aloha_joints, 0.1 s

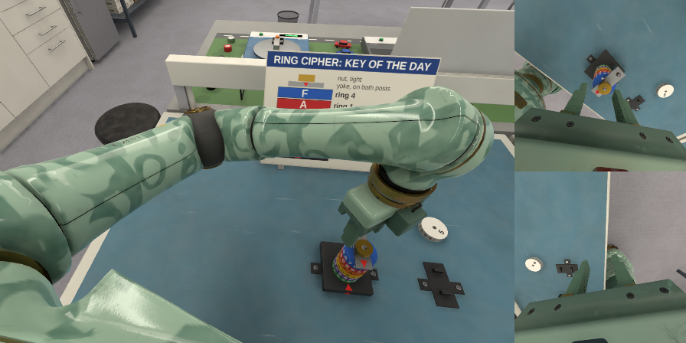R joints 129 91 -124 124 -127 109 -124, 339 -423 187, 0 -1 -100, -84 -54 1, 41. L joints 74 2 -70 102 129 -145 -158, 366 -49 185, -1 -1 -100, 78 -62 0, 46. Torso joints 347. Base. Head 25 51. Camera 132 31 558, 57 27 -77, 42 -91 0
[1.289, 0.035, -1.230, 1.787, 2.247, -2.529, -2.759, 0.42, 2.245, 1.597, -2.161, 2.173, -2.213, 1.899, -2.168, 0.37, 0.347, 0.000, 0.000, 0.000, 0.435, 0.885]

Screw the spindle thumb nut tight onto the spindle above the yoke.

[1.361, 0.180, -1.238, 1.926, 2.328, -2.475, -2.660, 0.42, 2.247, 1.597, -2.160, 2.175, -2.214, 1.901, -2.168, 0.37, 0.347, 0.000, 0.000, 0.000, 0.436, 0.885]
